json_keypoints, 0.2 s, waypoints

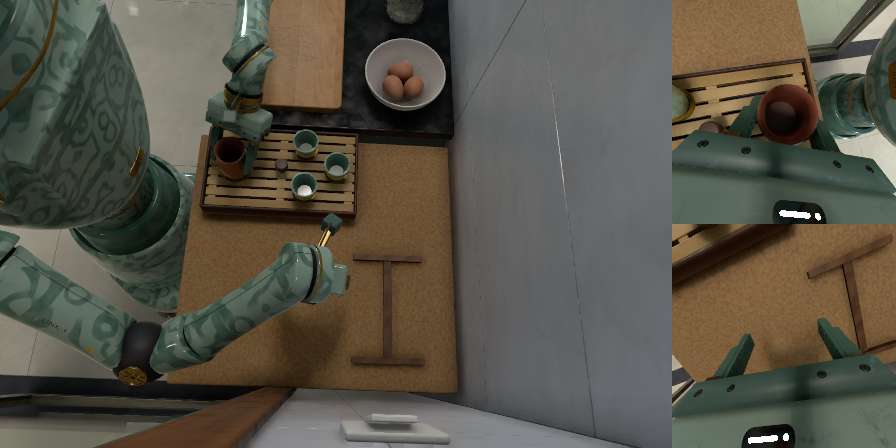R 551 -144 98, 5 19 -98, 100 2 5, 90. L 334 48 80, -13 -57 -81, -98 21 0, 61. Base. Camera 585 -301 914, -2 31 -95, 98 22 4
{"right": {"points": [545.8, -166.2, 215.4, 496.7, -145.2, 94.8, 606.1, -142.7, 100.5]}, "left": {"points": [349.5, 116.3, 177.0, 294.7, 56.5, 79.7, 373.8, 39.3, 79.5]}, "base": [0.0, 0.0, 0.000]}

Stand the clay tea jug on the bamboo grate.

{"right": {"points": [545.9, -166.2, 215.4, 496.8, -145.2, 94.8, 606.2, -142.7, 100.4]}, "left": {"points": [350.1, 116.3, 176.6, 285.9, 58.5, 79.4, 383.6, 37.3, 78.9]}, "base": [0.0, 0.1, 0.000]}
